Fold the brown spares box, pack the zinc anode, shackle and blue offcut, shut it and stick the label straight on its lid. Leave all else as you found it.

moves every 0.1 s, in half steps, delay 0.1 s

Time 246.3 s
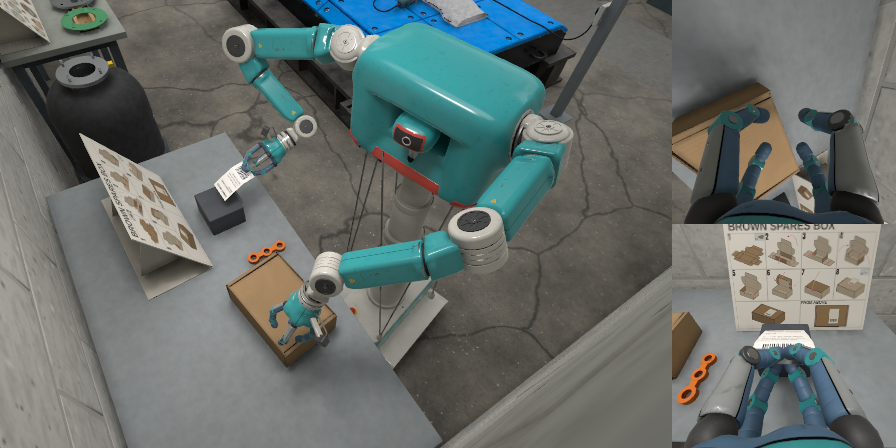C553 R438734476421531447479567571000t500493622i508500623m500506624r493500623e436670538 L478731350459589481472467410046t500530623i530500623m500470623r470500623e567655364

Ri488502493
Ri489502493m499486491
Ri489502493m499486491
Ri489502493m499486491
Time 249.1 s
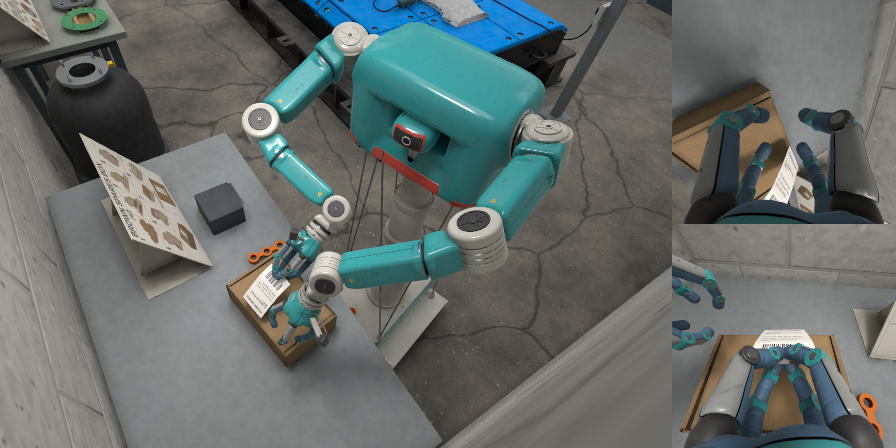C553 R470730385434547441478563575000t500493622i507500623m500506623r493500623e457683466 L478731350459589481472467410046t500530623i530500623m500470623r470500623e567655364

R502500502i490503494m498485490 L500498502
R505514507i490503495m498485491 L495500510
R511530511i490503495m498485491 L488504519500502502500
R515536515i490503495m498485491 L484508525
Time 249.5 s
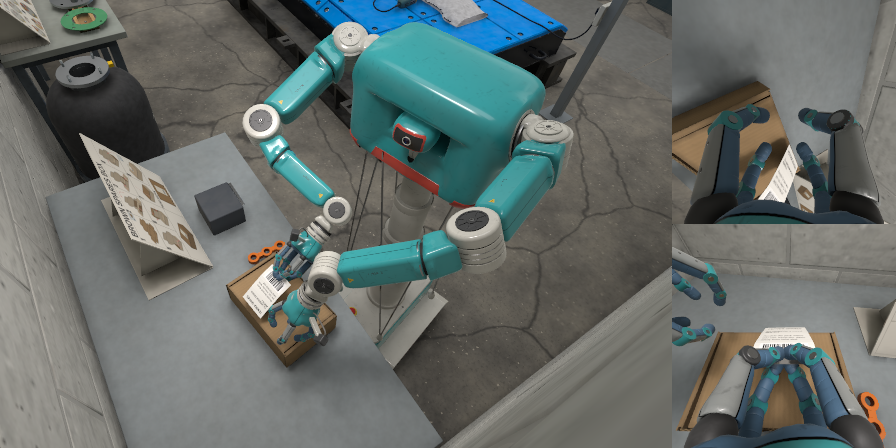C553 R470732386434547441478563575000t500493622i508500623m500506623r493500623e457684466 L477731351459589481471467410046t500530623i530500623m500470623r470500623e566655364

R515532515i490503494m498485490 L479510530500502502500
R515528513i490503494m498485490 L474510536
R513524513t500504498i490503494m498485490 L472512537498502502500
R513522511i490503494m498485490 L472512537e471512529
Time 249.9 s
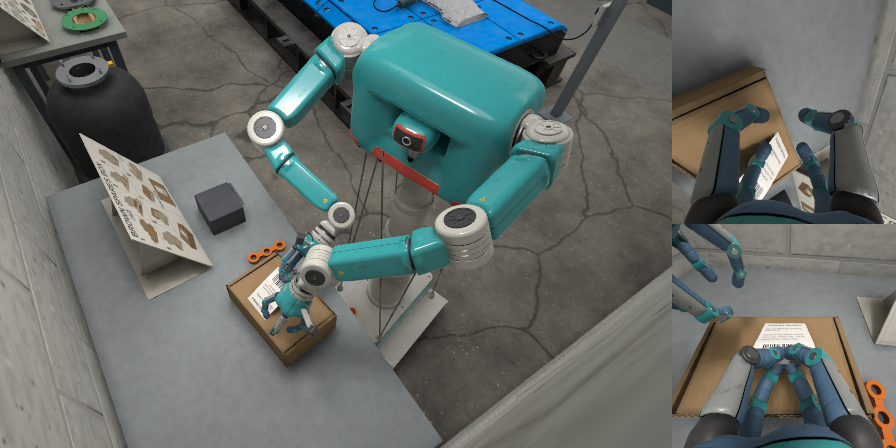C553 R473740389434547441478563575000t500493622i507500623m500506623r493500623e459689467 L472734357457588481470467410046t500530623i530500623m500470623r470500623e562658368

R511520509i490503495m498485491 L474512538500502502500e471510529
R509516509i490503495m498485491 L477510534500502504500
R507514507i490503495m498485491 L479510528
R507516507i490503494m498484490 L484508523
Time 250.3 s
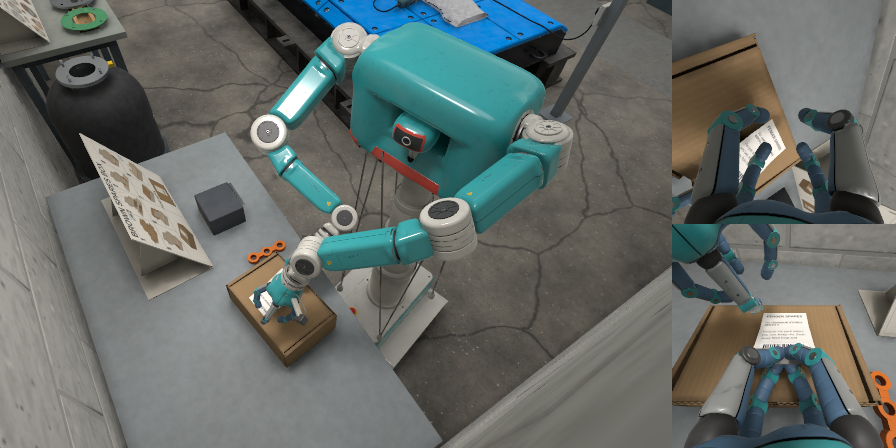C553 R475745390434547441478563575000t500493622i508500623m500506623r493500623e461693467 L465738366455588481470466411046t500530623i530500623m500470623r470500623e556661375

R507514507i490503494m498484490 L488504517
R504508504i490503494m498484490
Ri490503495m498484491 L502498504
Ri490503495m498484490
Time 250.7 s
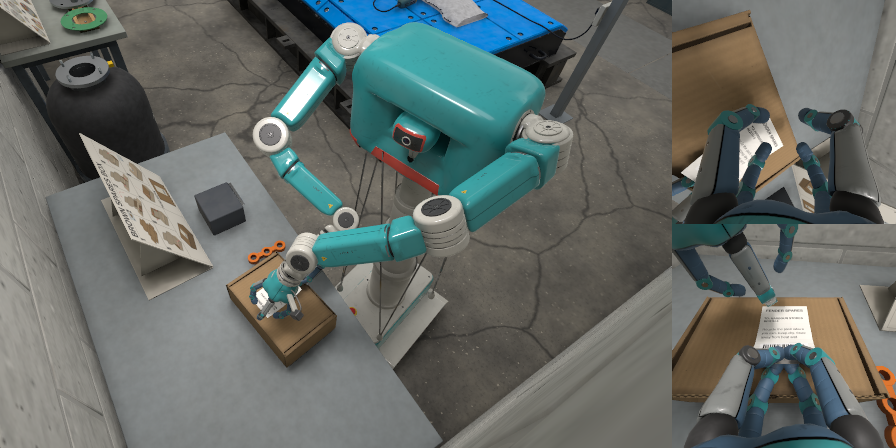C553 R476748391434547441478562575000t500493622i507500623m500506623r493500623e462694468 L464739368455588481470466411046t500530623i530500623m500470623r470500623e554663377

Ri490503495m498484490
Ri490503495m498484490
Ri490503495m498484490
Ri490503495m498484490
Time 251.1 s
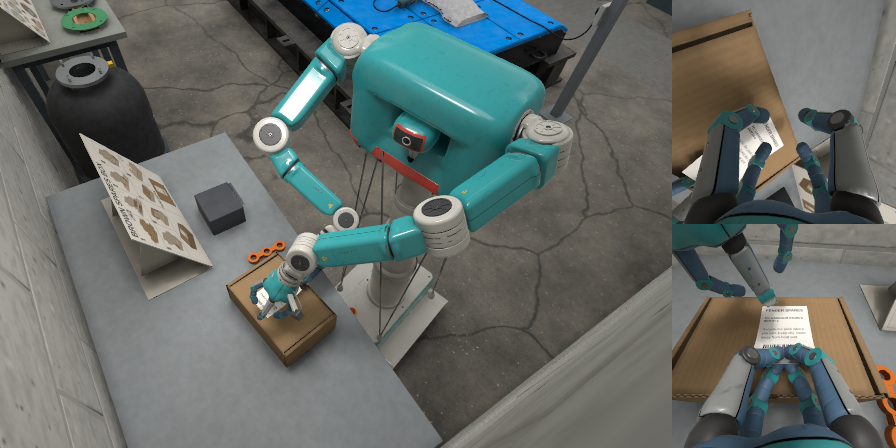C553 R476748391434547441478562575000t500493622i508500623m500506623r493500623e462694468 L464739368455587481470466411046t500530623i530500623m500470623r470500623e554663377

R500494500i490503494m498484490
Ri490503494m498484490
Ri491503494m498484490
Ri491503495m498484490
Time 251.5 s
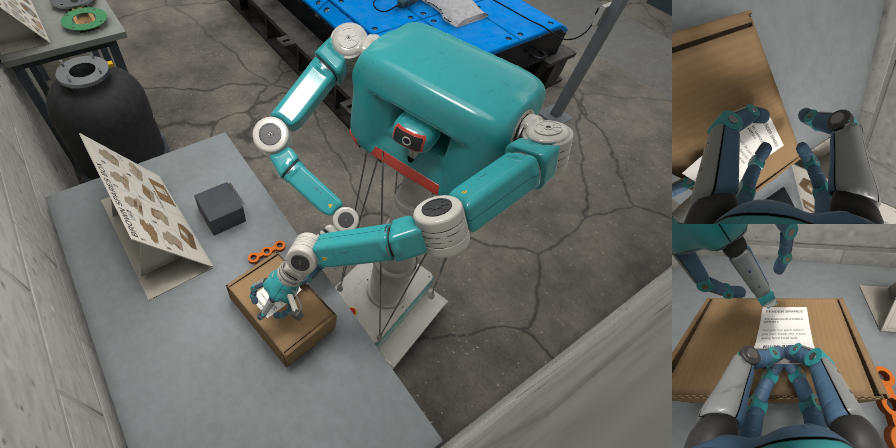C553 R476747391434547441478562575000t500493622i507500623m500506623r493500623e462694468 L464739368455587481470466411046t500530623i530500623m500470623r470500623e554663377

Ri491503495m498484490
Ri491503495m498484490 L493502507498502500500
Ri491503495m498484490 L482510520
Rt499503498i491503495m498484490 L477518528
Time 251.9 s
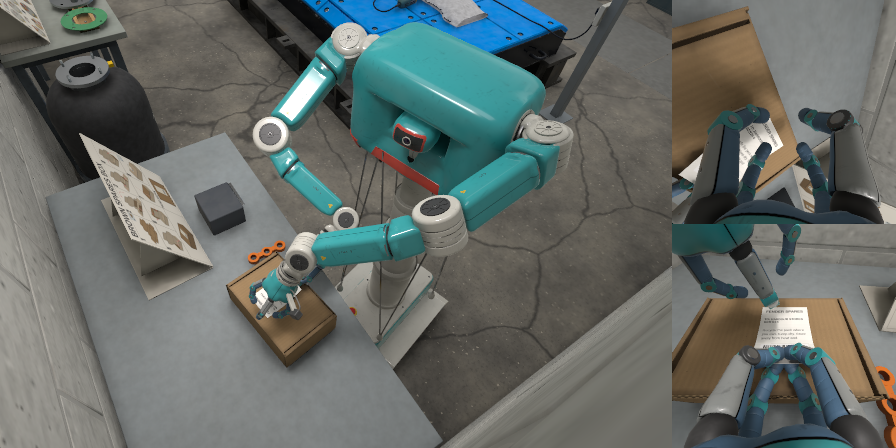C553 R476747391434547441478562575000t500493622i508500623m500506623r493500623e462694468 L463740369455587481469465411046t500530623i530500623m500470623r470500623e554663378

Ri491503495m498484490 L480522524
Ri491503495m498484490 L486522517500502502500
Rt499504498i491503495m498484490 L491524513
Rt499504498i491503495m498484490 L493524509500500500500
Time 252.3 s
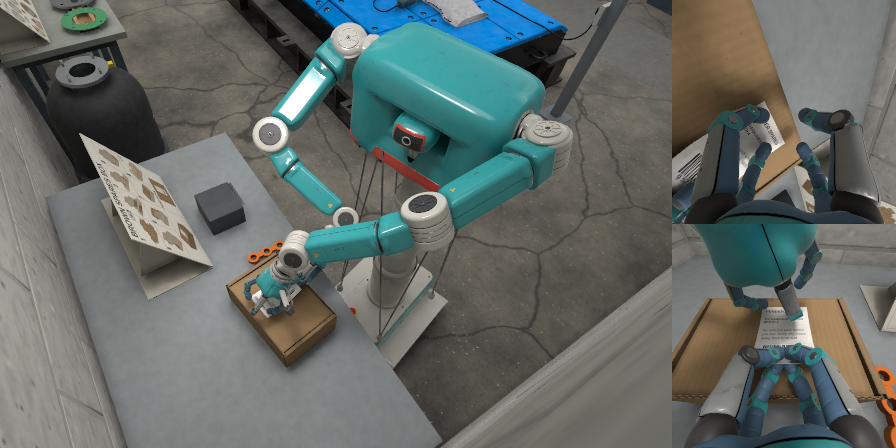C553 R476747391434547441478563575000t500492622i508500623m500506623r493500623e462694468 L459745373455587482468465412046t500530623i530500623m500470623r470500623e550670385

Rt499504498i491503495m498484490 L495522508
Ri491503495m498484490 L499518508
Ri491503495m498484490 L499518506m500497502
Ri491503496m498484490 Li504500502m500495503
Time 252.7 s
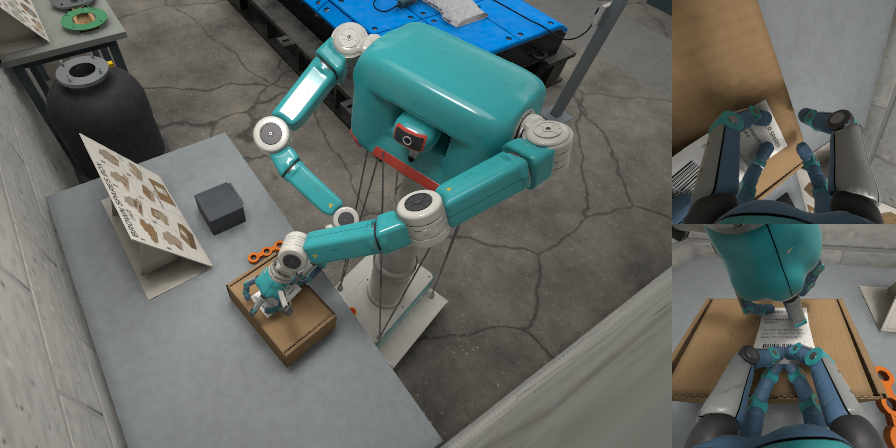C553 R476747391434547441478563575000t500492622i508500623m500506623r493500623e462694468 L458748374455587481469465412043t500530623i526500621m500474621r470500623e548674389

Ri491504496m498484490 Li506500503m500494503
Rt499504498i490504495m498483489r512500493 Li507500503m500493503
Rt499503498i491504495m498484490r511500493 Li508500504m500492504
Rt499504498i490504495m498483489r512500493 Lm500491504
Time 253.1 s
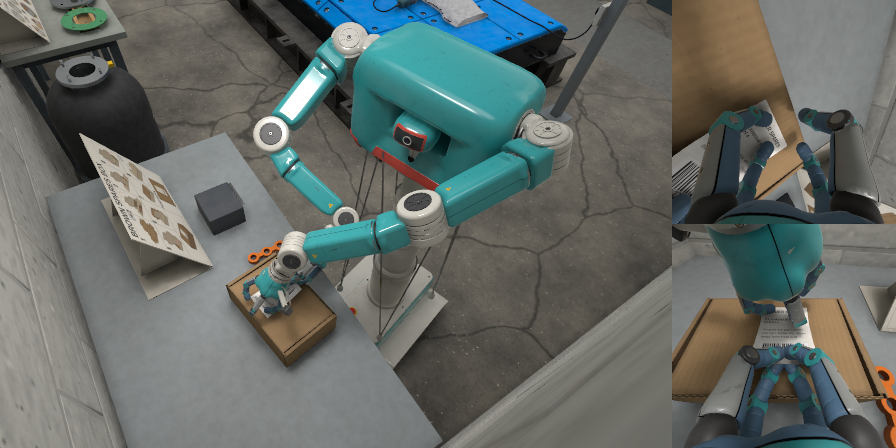C553 R476747391434547441478563575000t500492622i508500623m500506623r493500623e462694468 L458748374455587481468465412042t500530623i526500621m500474621r470500623e548674389

Rt500502499i495502498m499491495r506500497 Li509500504m500490504
Rt500501500i500500501m500499500r500500501 L500514502i510500504m500489504
Rt500498500i501500500m500502500r498500500 L500512502i511500504m500488504
Rt500497500i503500500m500503500r497500500 Li512500504m500487504
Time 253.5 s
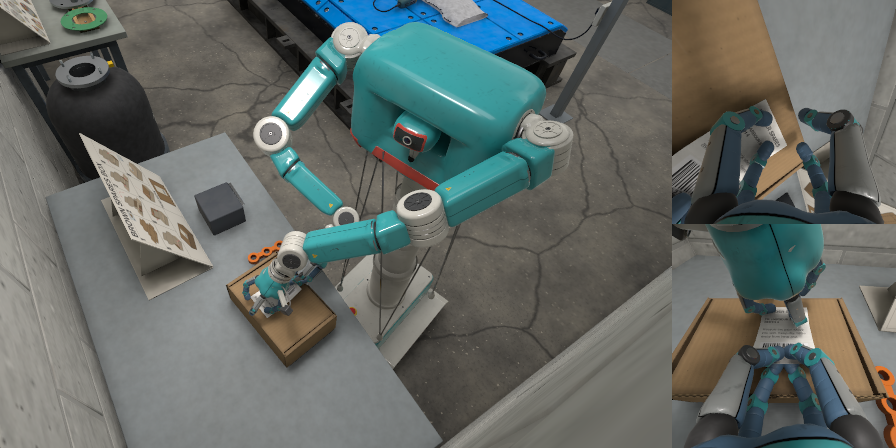C553 R476747391434547441478563575002t500492622i509500624m500507624r491500624e462694468 L458747374455587481468465412042t500530623i526500622m500474622r470500623e548674389

R498496500t500496500i504500499m500504499r497500499 Li513500504m500486504
Rt500492500i510500499m500511499r492500499 Li514500504m500485503
Rt500492501i510500500m500515499r490500500
Rt500493501i508500500m500516499 Li515500504m500484503
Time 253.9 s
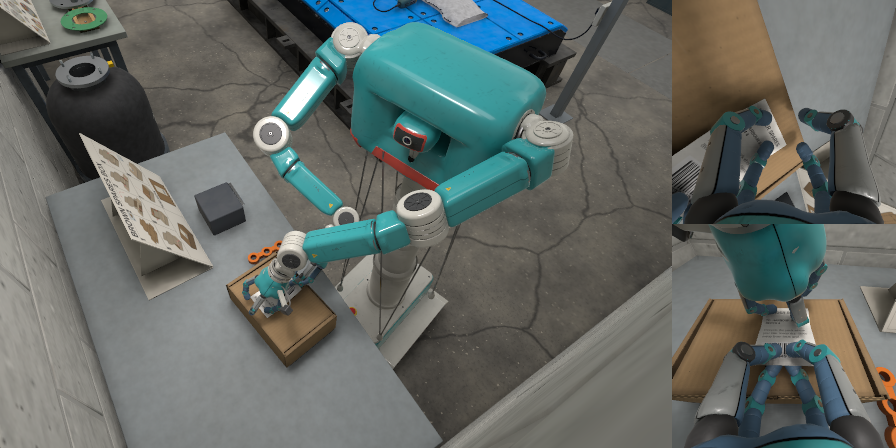C553 R476747391434547441478563575013t500486622i514500623m500512623r487500623e462694468 L457747374455587481469465412043t500530623i527500622m500474623r470500623e548674389

Rm500513499r494500500 Lm500484503
Rm500509499r498500500 Li516500503m500484503
R502500504502502500500 Lm500484503
Rm500505501 Li517500503m500483503
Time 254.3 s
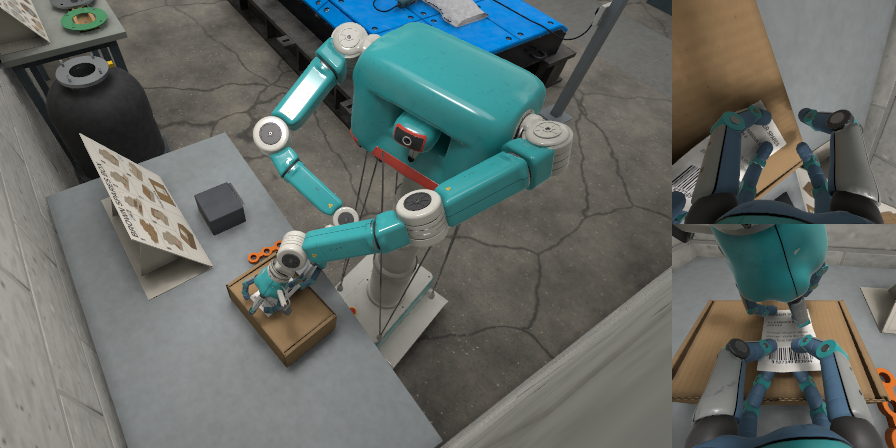C553 R476747390434547441477563575028t500481623i520500623m500522622r480500623e462694467 L457747374455587481469465412044t500530623i527500623m500472623r470500623e548674389

R501500506
Rm500504502 Li518500503m500482503
R501500506m500503502
R509496511m500502502 Li518500503
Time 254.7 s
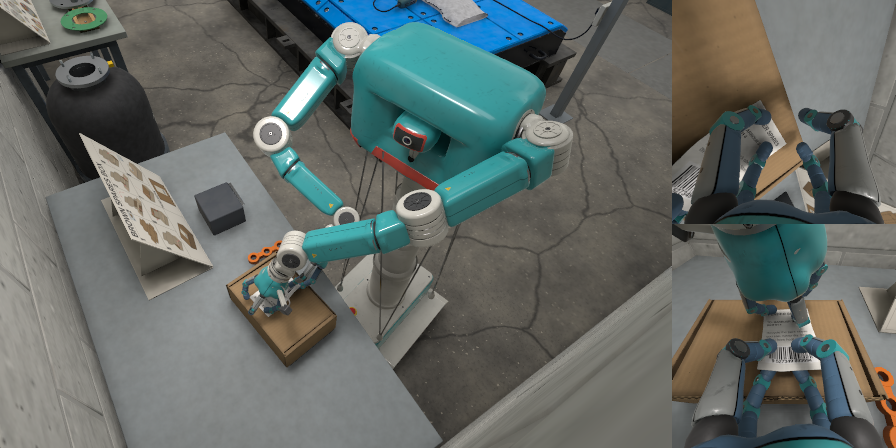C553 R476746391434547441478562575029t500481623i520500623m500523622r480500623e462694467 L457747374455587481469465412045t500530623i528500623m500472623r470500623e548674389

R516492520m500501501 Li519500503m500482503
R529494531
R540496540m500498499 Lm500482502
R548500543m500497498 Lm500485502
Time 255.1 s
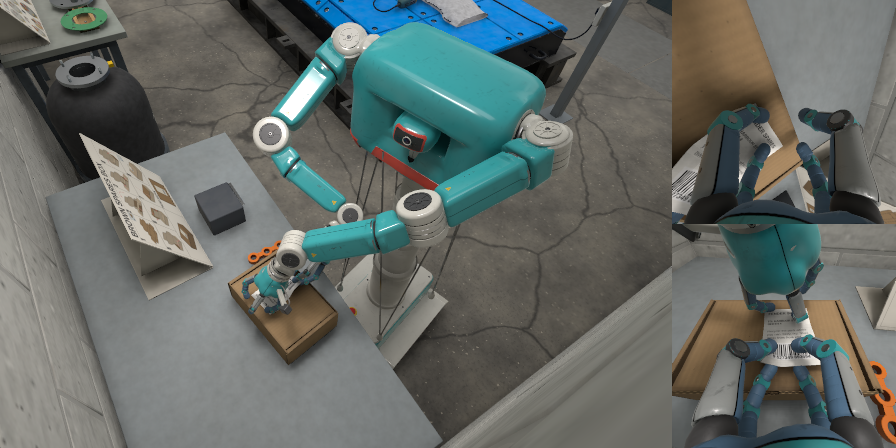C553 R479746394433546441477563575031t500480623i520500623m500525626r480500623e462694468 L457747375455588482468466411050t500530623i531500623m500466623r470500623e548673389

R540502540m500496497 Lm500489502
R515512530498502502500m500497499 Lm500491502
R493524525496500504500 Li514500502m500492502
R477540532495500506500 Lm500493503
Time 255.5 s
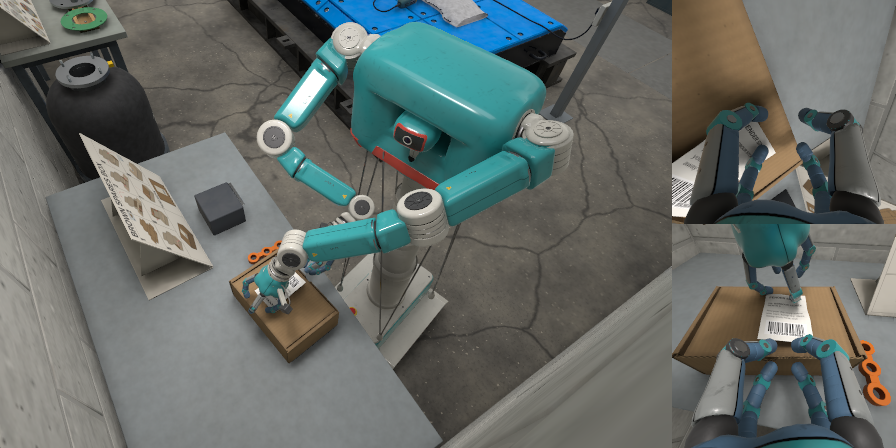C553 R486747402433545441477563574027t500480623i520500623m500521623r480500623e464697469 L457746375455587482468466411052t500530623i532500624m500464623r470500623e548673389

R468550537493500507500m500499500 Lm500494503
R469546533493500507500 Li513500502m500495503
R472538523495500506500 Lm500496503
R471524505498500504500 Li512500502m500497502
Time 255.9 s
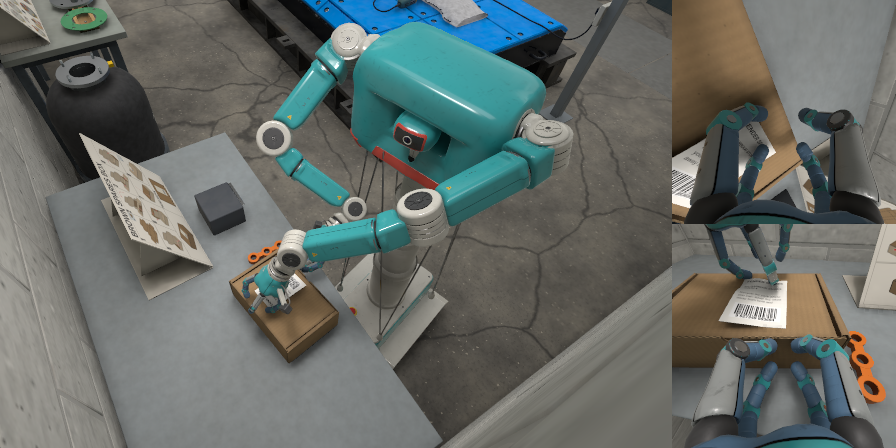C553 R479758410431538438473565571026t500481623i519500623m500520623r480500623e462703476 L457746375455587482468466412051t500530623i532500624m500465624r470500623e548673389

R473514491 Li511500502m500498502
Rt500498501 Lm500498502
R485502490 Li510500501m500498501
Rt500496502i503500501 Li509500501m500498501
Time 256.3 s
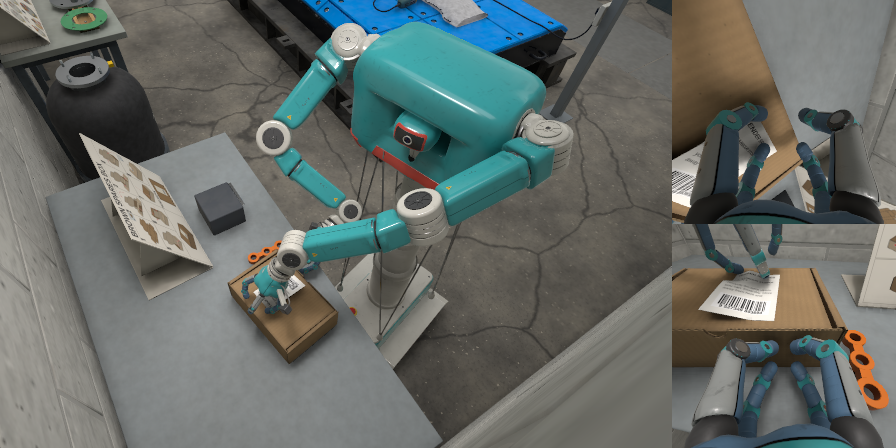C553 R477760410431537438472566570024t500483622i518500622m500520623r480500623e462703477 L457746375454587482469465412049t500530623i532500624m500467624r470500623e548673389

Rt500495502 Lm500499501
R489500491i504500502 Li509500502m500498501
Rt500494503 L506518501m500498501
L515516510i508500502m500498501
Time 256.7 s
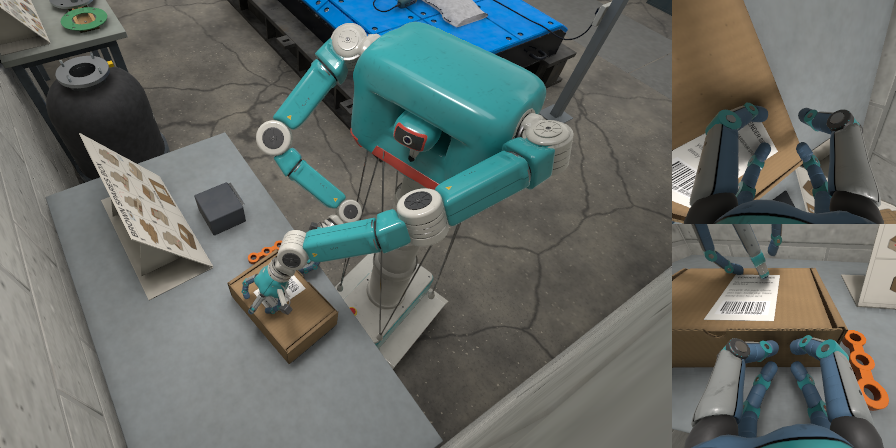C553 R477760410431537438472566570024t500483622i518500622m500520623r480500623e462703477 L457747375454587481469465412047t500530623i531500623m500469624r470500623e548673389

Rt500493503i505500502 L524512518m500498500
L528510527
Rt500492503i505500502 L524510524
Rt500492504i505500502 L517510516
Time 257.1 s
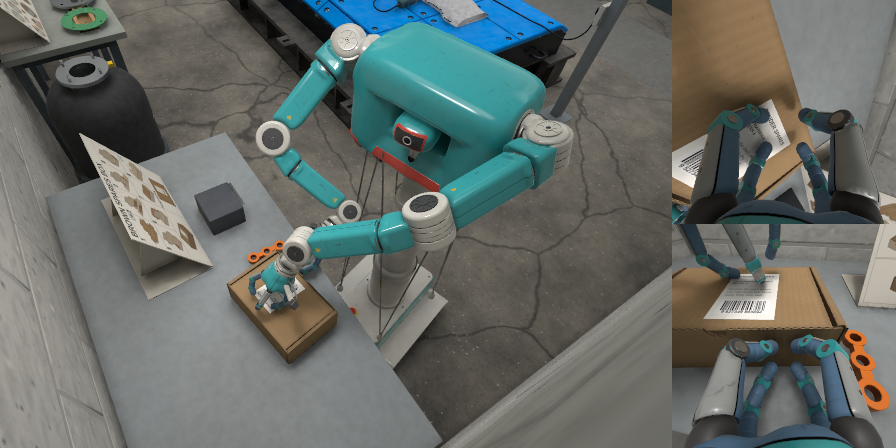C553 R477760410431537438472566570024t500482622i519500623m500520623r480500623e461703477 L461747378455587481469464412046t500530623i530500623m500471623r470500623e550669384

Lm500496501
Rt500492504i505500502
Rt500491503i504500502
L506510505m500495501
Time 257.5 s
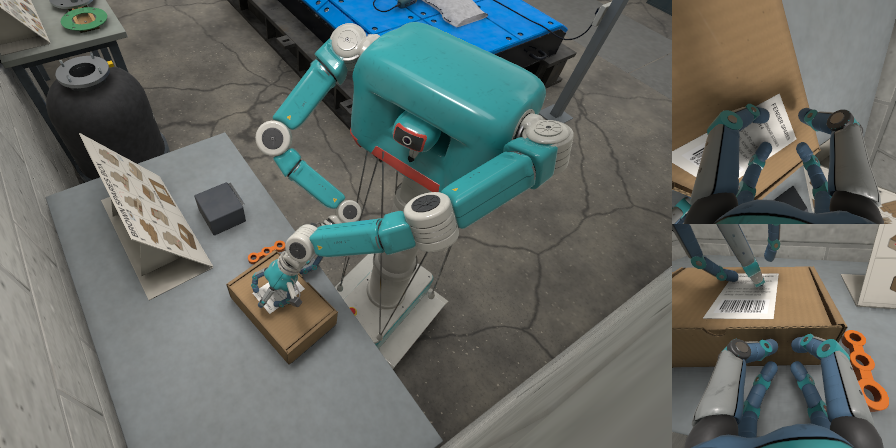C553 R477760410431538438472566570025t500482623i521500623m500520623r480500623e461703477 L462747379455587481469464412046t500530623i530500623m500471623r470500623e551668383

L513510513
Rt500491503 L522510522
L526510527
Rt500491503i503500501 L526510527
